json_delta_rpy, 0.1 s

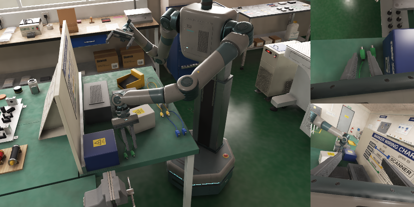R 335 -477 354, 86 50 -7, 50 -82 28, 128. L 732 25 47, 19 40 -90, 89 -45 -1, 30. Base. Camera 1314 755 968, -59 -56 -58, -66 75 -4

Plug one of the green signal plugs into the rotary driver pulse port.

{"left": {"position": {"x": 0.3, "y": 0.6, "z": -6.0}}}
